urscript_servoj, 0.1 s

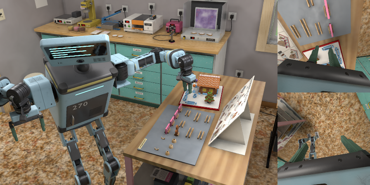R joints 34 115 16 127 123 -92 40, 328 -375 261, 0 0 -100, 0 -100 0, 110. L joints 118 102 -78 112 -93 102 -79, 327 586 155, 2 12 -99, -100 -3 -3, 32. Torso joints 399. Base. Camera 1457 -499 1012, -74 47 -49, 56 83 -4
servoj([0.5955, 2.0020, 0.2803, 2.2139, 2.1525, -1.6123, 0.6913]) # right
rq_move(0) # right
servoj([2.0572, 1.7881, -1.3612, 1.9569, -1.6172, 1.7728, -1.3863]) # left
rq_move(180) # left
set_torso([0.399])
set_base([0.000, 0.000, 0.0000])

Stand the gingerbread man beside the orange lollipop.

servoj([0.5962, 2.0009, 0.2798, 2.2141, 2.1523, -1.6125, 0.6915]) # right
servoj([2.0266, 1.6743, -1.3530, 1.9822, -1.5918, 1.7624, -1.1344]) # left
